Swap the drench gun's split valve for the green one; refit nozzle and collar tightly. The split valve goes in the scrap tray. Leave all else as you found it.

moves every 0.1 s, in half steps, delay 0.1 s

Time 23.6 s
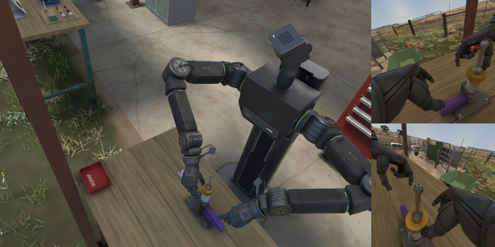C548 R533740382545587480460500408034t508506604i513568606m505536562r492533555l482533550e506679481 L557738361475588539584500553030t513490605i512431606m505464562r492466556l482467550e662684358

R478500528
R478500538t507508500
Rt503500500
Rt500495500
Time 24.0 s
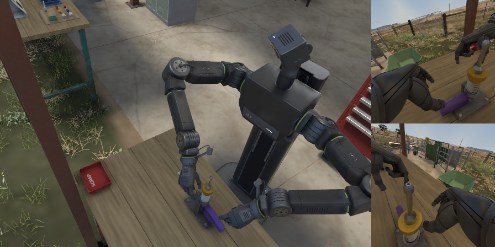C548 R530740383544587480459500409023t513516604i513568606m505536562r492533555l482533550e505678484 L557738361475588540584500554030t513490605i512431606m505464562r492466556l482467550e662684358

Rt499494501
Rt499495500
hold
R504498510
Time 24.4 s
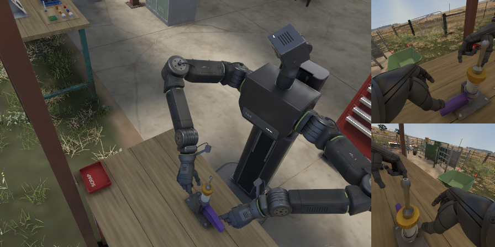C548 R529740385544587480459500409029t513511605i513568606m505536562r492533555l482533550e504678485 L557738361475588540584500554030t513490605i512431606m505464562r492466556l482467550e662684358

R521498546500502498500
R541498579
R565498583
R579496565500502500500
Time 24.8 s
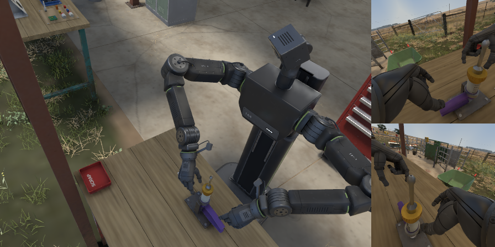C548 R531740389544587479458500409030t513510604i513568606m505536562r492533555l482533550e503677489 L557738361475588540585500553030t513490605i512431606m505464562r492466556l482467550e662684358

R558498531
R524498504500502500500
R506500482500500498500
R502500470500500498500i503494500
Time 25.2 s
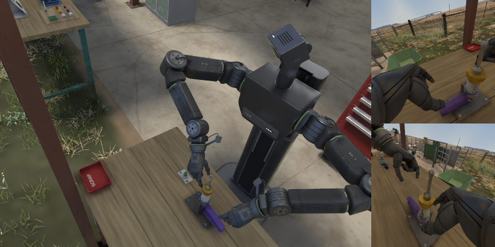C548 R539739397543587478456500410032t513510604i510573605m505536562r492533555l482533550e502678493 L557738362475588540585500553030t513490605i512431606m505464562r492466556l482467550e662684358

R508500464i503495500
R516500462
R528500466500500500500i504496500e513500458
R534500472i504495500e513500460
